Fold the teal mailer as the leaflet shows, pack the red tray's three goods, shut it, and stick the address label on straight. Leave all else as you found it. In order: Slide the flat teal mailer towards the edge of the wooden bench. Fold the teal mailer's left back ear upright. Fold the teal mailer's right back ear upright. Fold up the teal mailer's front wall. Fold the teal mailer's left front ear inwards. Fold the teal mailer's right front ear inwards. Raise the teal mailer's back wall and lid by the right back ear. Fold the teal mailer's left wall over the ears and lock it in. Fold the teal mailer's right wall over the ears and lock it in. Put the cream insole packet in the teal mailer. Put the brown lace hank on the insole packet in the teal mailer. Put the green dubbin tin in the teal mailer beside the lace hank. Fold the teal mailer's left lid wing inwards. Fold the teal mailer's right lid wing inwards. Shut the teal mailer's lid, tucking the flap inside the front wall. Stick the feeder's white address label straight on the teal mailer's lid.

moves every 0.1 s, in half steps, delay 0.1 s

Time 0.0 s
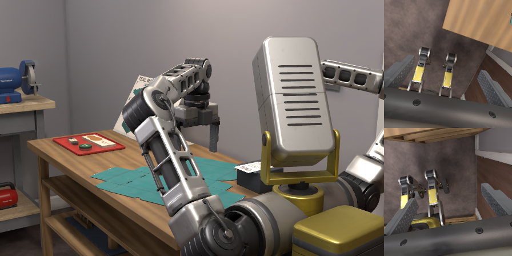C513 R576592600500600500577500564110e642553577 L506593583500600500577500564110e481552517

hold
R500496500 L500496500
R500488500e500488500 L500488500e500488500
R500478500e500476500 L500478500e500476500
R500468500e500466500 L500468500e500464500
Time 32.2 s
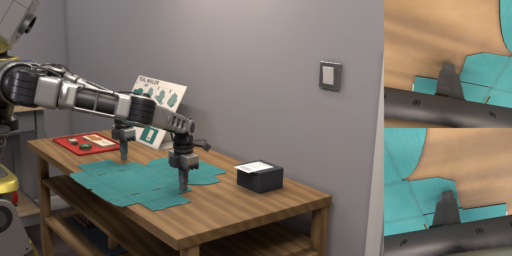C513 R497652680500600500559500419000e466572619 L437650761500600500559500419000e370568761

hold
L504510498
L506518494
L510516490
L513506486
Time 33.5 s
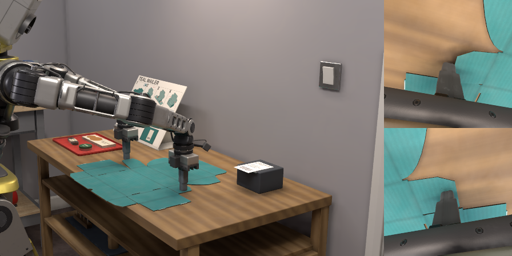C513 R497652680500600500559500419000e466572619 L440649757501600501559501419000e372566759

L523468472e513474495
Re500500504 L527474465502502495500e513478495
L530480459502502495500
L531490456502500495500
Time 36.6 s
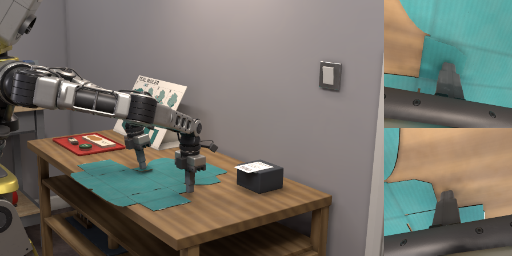C513 R502650671500600500559500419000e467570613 L458650732521598496558484420000e382570751

R492516515
R493506513500502500500
R495496512
R497486506
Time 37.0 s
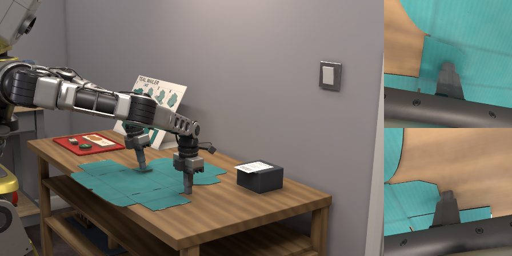C513 R500652674501600500559500419000e467571616 L458650732521598496558484420000e382570751

R498474505502500499500
R496468509503500496500
R492468515503500496500
R489468522503500496500
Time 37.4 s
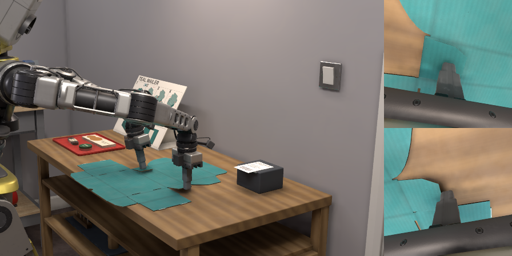C513 R500647675502600500558499419000e468569614 L458650732521598496558485420000e382570751

R484470529505500497500
R478472535505498497500
R473480539505498497500
R471490543505498497500
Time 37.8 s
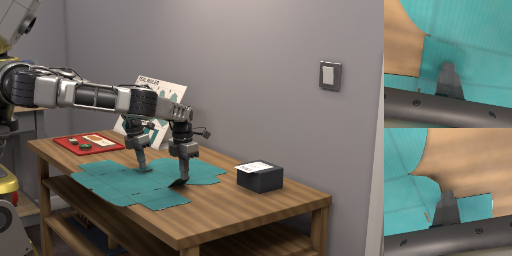C513 R497640678506600502558498419000e468565613 L458650732521598496558485420000e382570751

R470500546505498497500
R475502538505500497500
R476504536504500495500 L498518501
R476508536504500495500
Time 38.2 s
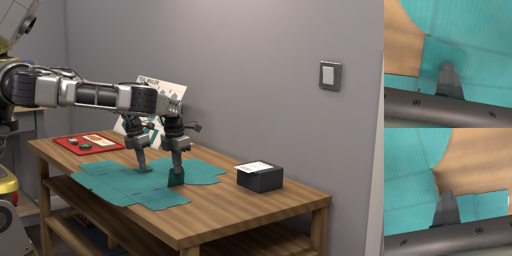C513 R491638687509599506559500419000e468564617 L458650732521598496558484420000e382570751

R476514536507500501500
R476522536511500503500
R479530532513500507500
R483536527511500508500
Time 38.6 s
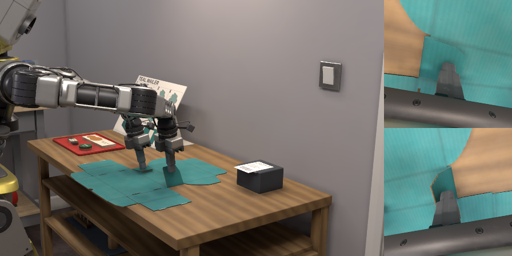C513 R486640694510599511559503419000e467566620 L458650732521598496558484420000e382570751

R489538522509500509500
R491538516509500509500 L500512500
R494532510507500505500 L503478494
R498524505504500503500 L508440489
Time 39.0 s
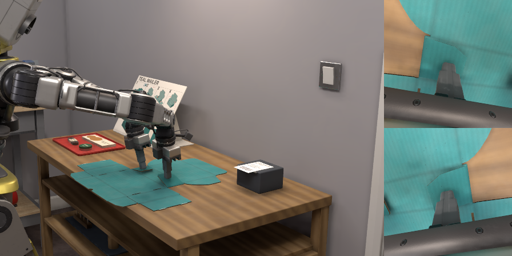C513 R482648699504598518558513420000e466572622 L458650732521598496558484420000e382570751

R499510503503500501500 L510418488
R500510500 L499428489
L460460485505500497500
L419488475511500494500
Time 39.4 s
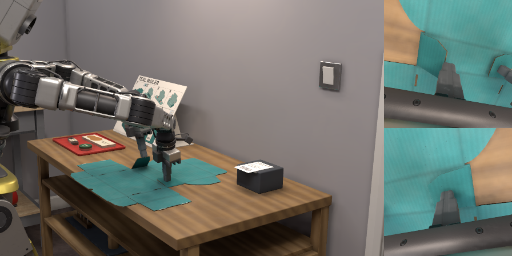C513 R482650699502598521558516420000e466573622 L459636730520598496558485420000e382563752

L397506464513500495500e455472538
L399512456513500495500e465476528
Re500504504 L406520448512500496500
L410528442512498496500
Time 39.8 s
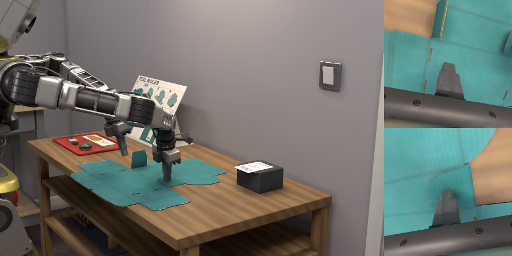C513 R482650699502598521558516420000e466573622 L440635722525597505558489419000e373556760

L414530437512498496500
R498504501 L412534434512500496500
R496476505 L415530434512500496500
R491444509 L416530436512498496500
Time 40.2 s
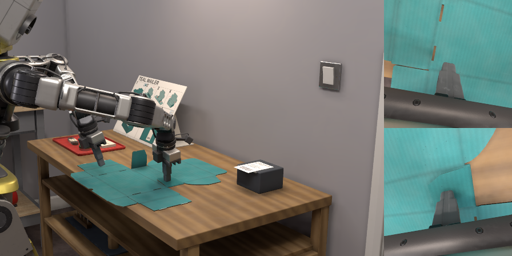C513 R482650700502598521558516420000e466573622 L421641709528595514558495419000e374560759

R490424512 L413528435511498494500
R490432510499500498500 L420526439511500494500
R479464500494500494500 L451516463
R464494488489500488500 L484508486
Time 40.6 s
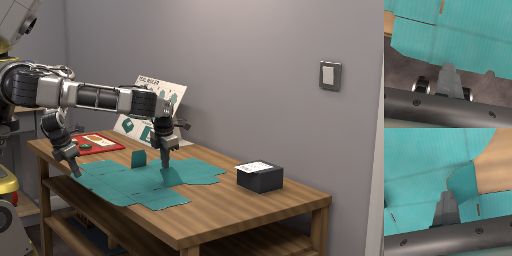C513 R480637702503598521558515420000e467566621 L403647696532592522558499419000e381571751

R457510482485500485500
R452512483485500485540
R438534477490502490540 L501500502
R426554472496500497540
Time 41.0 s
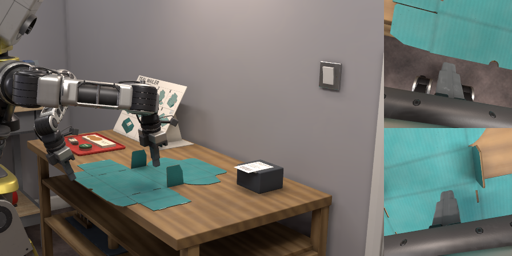C513 R471637699513599511559502419003e467564623 L401648694532592522558500419000e382573749

R442556477500500500540
R468544487500500500540 L500500500
R486526494500500500518
hold
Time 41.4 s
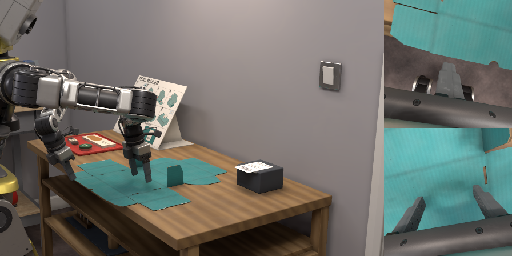C513 R460647694515598510558499419083e466569622 L401648694532592522558500419000e382573750

hold
hold
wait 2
L499500498
R500498500 L497502499
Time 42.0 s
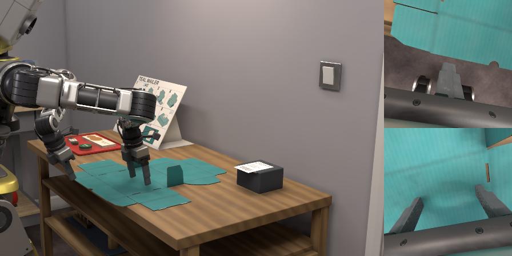C513 R459648694515598510558500419091e466569622 L401648694532592522558500419000e382573750

hold
hold
hold
R496510502 L498540501
R495522503 L500576504
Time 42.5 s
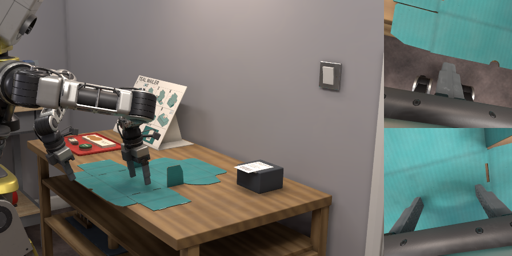C513 R459648694515598510558500419091e466569622 L400648694532592522558500419000e382573750

R495534503 L509568513
R498536501 L521534518502498499500
R501532497 L519496515
L514470509
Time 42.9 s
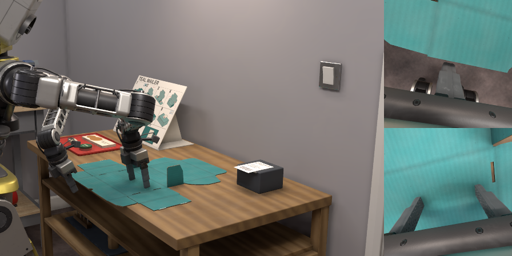C513 R458651695515598511559500419090e466571623 L402660696532592523559500419000e381578748

L511458508501500497500
L511458508505502493500
L517460511507500492500
L521462514507500492500
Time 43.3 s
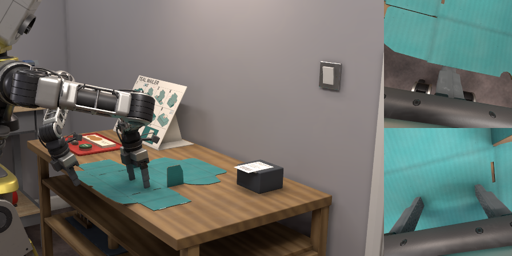C513 R458651695515598511558500419090e466571623 L404653697534591525558500419000e381574750

R500532496498498501500 L525464516506500490500
L528466519506500490500
L531470520505498493500
L532474521
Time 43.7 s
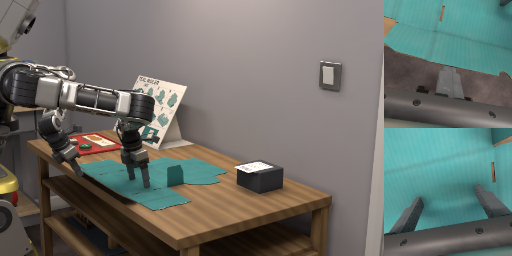C513 R459651695515598511558500419090e466571624 L407646700539588528558500419000e382569751

L528472519500500500500
L526470518497500504500
L526474518496500505500
L528480519494500506500
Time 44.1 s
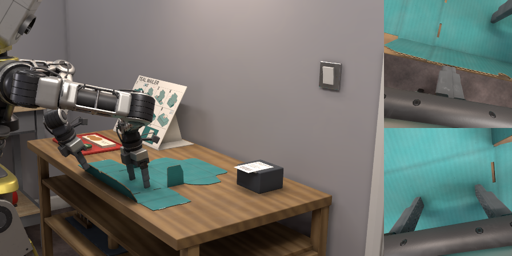C513 R459651695515598511558500419090e466571624 L412640703538588528558500419000e381564753

L533486523495500507500
L536492524495500507500
L537498526493500504500
L537502526490500503500
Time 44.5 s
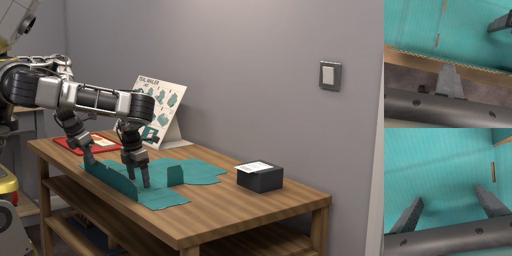C513 R459651695515598511558500419090e466571624 L417637707534591524558500419000e378559756

L537508526488500502500
L535512527487500500500
L532518526485500501500
L531524524485500501500
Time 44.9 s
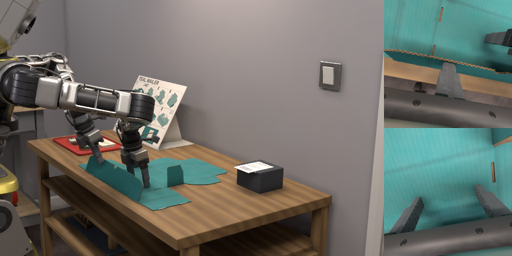C513 R459651695515598511558500419090e466571624 L423638711532593516558494419000e373558760

L527528522486500503500
L523530517488500502500
L519532515488500502500
L519536515489500501500
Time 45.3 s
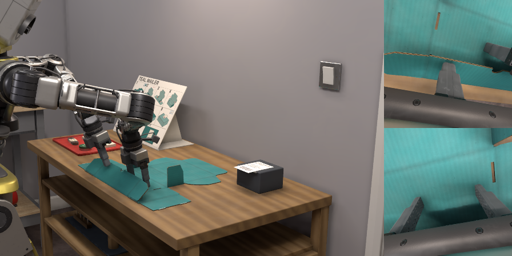C513 R459651695515598511558500419090e466571624 L428642714531595507558487420000e370560762

L516538514491500500500
L514536513494500501500
L513538511
L510538510
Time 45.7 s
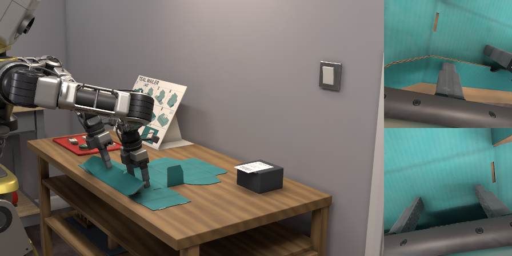C513 R459651695515598511558500419090e466572624 L429644715531595499557481420000e367561763

L509536509499500503500
hold
hold
hold
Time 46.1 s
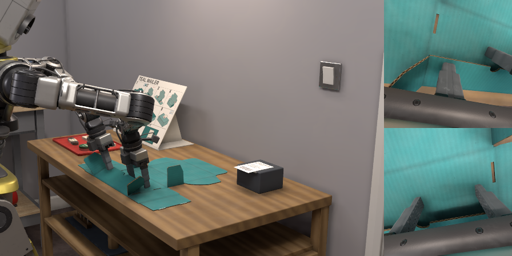C513 R459651695515598511558500419090e466572624 L430646716531595499557481420000e368563763

hold
hold
hold
hold
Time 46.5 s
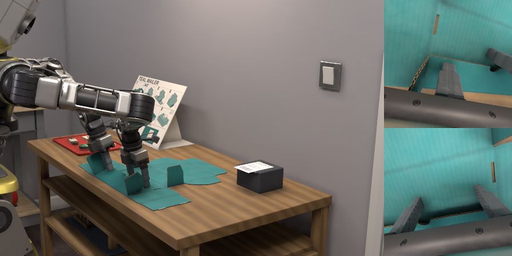C513 R459651695515598511558500419090e466572624 L430647716531595499557481420000e368563763

hold
hold
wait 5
L506512508
L507506510501502502500
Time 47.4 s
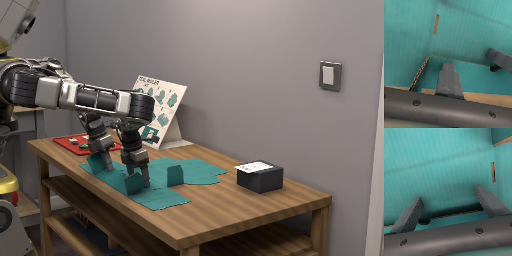C513 R459651695515598511558500419090e466571624 L430647716531595499557481420000e368563763

L500488504509500500500
L490470498517498498500
L476460485523498497500
L463462474526498497500
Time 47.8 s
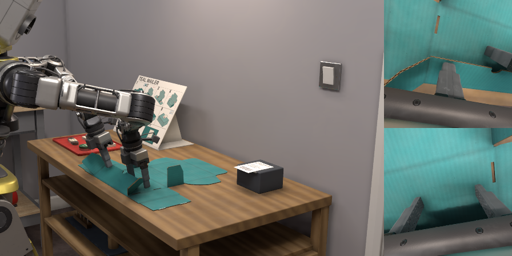C513 R459651695515598511558500419090e466571624 L428642715531595507557487419000e369561762

L447478465523498501500
L438494465516500505500
L445508477502500512500
L457516491489500522500
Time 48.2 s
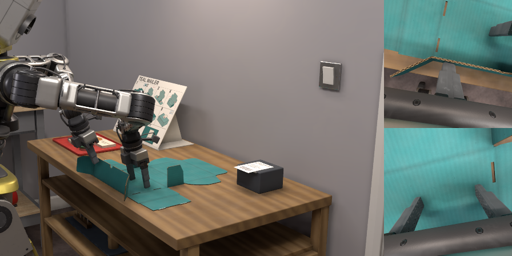C513 R459651695515598511558500419090e466571624 L417638708530593520558499418000e374558759

L462520500481500528500
L462522505481500528500
L453534509486500521500
L447546519490500512500
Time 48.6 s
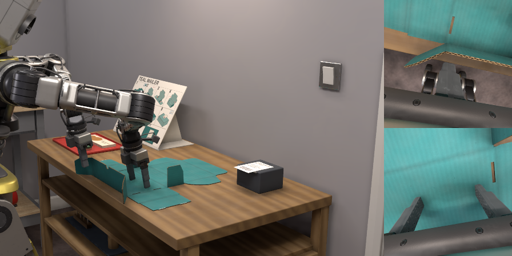C513 R459651695515598511558500419090e466571624 L408642708512599509558500418000e370559762

L459546538
L484538554
L508520566
L523504569499500503500e473480512
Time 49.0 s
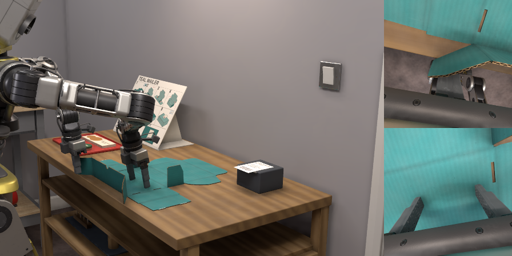C513 R459651695515598511558500419090e466571624 L400650717509599506558500418000e361563766

L538496562e489478506
L548496547498500501500e503482501
L558494532492500498500e505496497
L567494519482500496500e507502496
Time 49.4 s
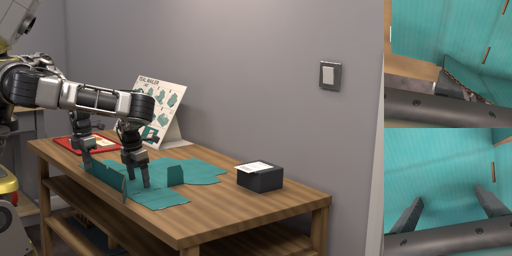C513 R459651695515598511558500419090e466571624 L409649729509600505558499418000e358559768

L571496501478500498500
L570496483478502498500
L559496471478502498500
L545498462478502498500
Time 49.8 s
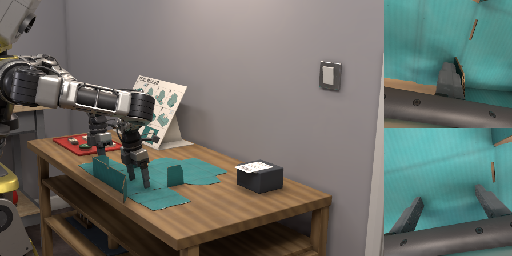C513 R459651695515598511558500419090e465571624 L423648727511599489557485419000e361560766

L534502457480502497500
L525506453480502497500
L513510452483502498500
L505510454486502499500
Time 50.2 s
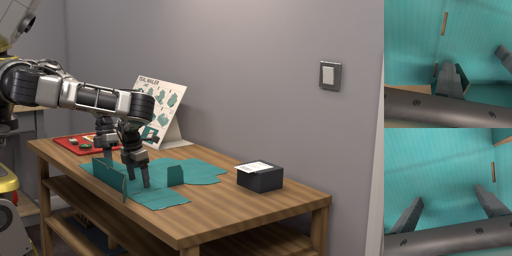C513 R459651695515598511558500419090e465571624 L428648719512597477556474421000e365564764

L498508462488502499500
L495506469
L493504479498500501500
L495504487
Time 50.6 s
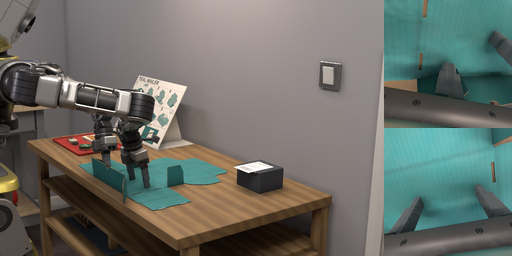C513 R459651695515598511558500419090e465571624 L428649710512594469554467423000e366567763

L497504495
hold
hold
hold
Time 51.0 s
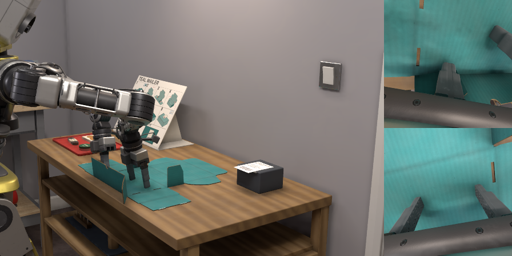C513 R459651695515598511558500419090e465571624 L427649709512594469555468423000e367567763

hold
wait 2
L505504504
hold
hold
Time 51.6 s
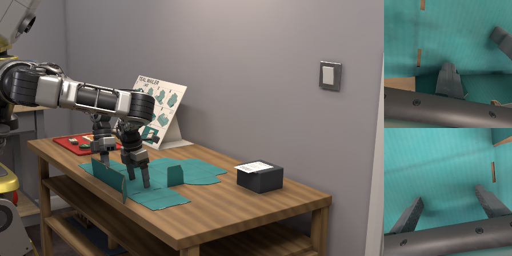C513 R459651695515598511558500419090e465571624 L427650709512594469555468423000e366568763

hold
L510492522503500501500
L523480542506498499500
L550466555516496500500
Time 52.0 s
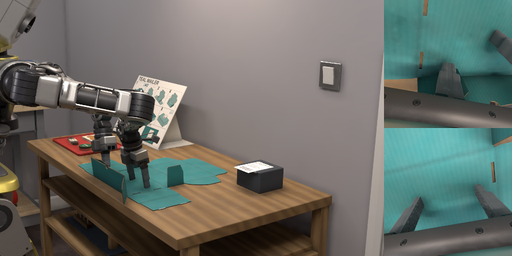C513 R459651695515598511558500419090e465571624 L428648712512595470555469422000e366567763

R500528496 L568460550524496503500
R501506493 L553470531519498501500
R502480492 Le518484491
R503456494 L502500504
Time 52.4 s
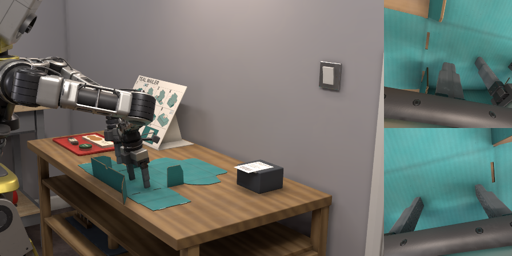C513 R459651694514599510558500419091e466571624 L439642720512598483556479420000e372562760

R501438493500500500460 L501500497503500501500
R497436470497500504460 L512510489516500500500
R492436443495502507460 L525518480529498498500
R485442426495502507460 L532520471537498496500
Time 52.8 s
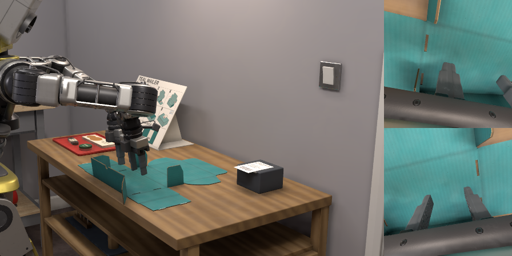C513 R458638690513599509559500419045e468564619 L441643719512599490557485419000e375560758

R476450422497500506460 L530518475534498495540
R466470419496500505484 L519510485521498498540
R457490416 L506506494508498498540
R452502415 L503512496502500499540
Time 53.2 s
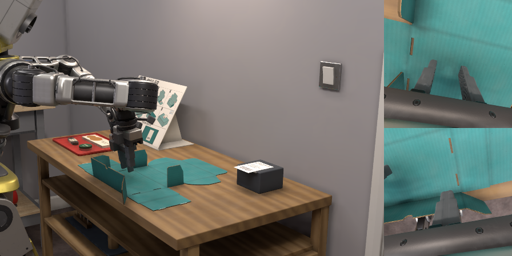C513 R453629673509599506558500419000e469559604 L446646714514599510558500418049e386559748

R451510417 L505524493500500500540
R458532430e491510448 L505528493500500500512
R468556445 L501526497
R481576469 L500526500
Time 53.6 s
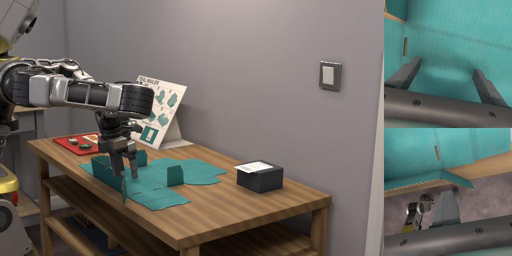C513 R443634656509599506558500419000e467560590 L446650713514598510558500418090e388562746

R493584488 L500524500
R499558498 L500522500
R503522501
hold
